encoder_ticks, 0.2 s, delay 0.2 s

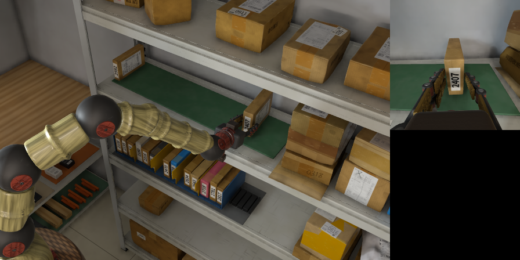R joints 26 19 41 73 -56 -34 40, 852 -258 444, 94 6 -34, 6 -100 0, 48. Torso joints 394. Base. Camera -233 -797 1483, 61 43 -67, 58 -81 0
2345,2266,2515,2878,1414,1658,2501,48,394,0,0,2048

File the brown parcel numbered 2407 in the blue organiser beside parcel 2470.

2344,2270,2514,2875,1416,1660,2502,8,394,0,0,2048
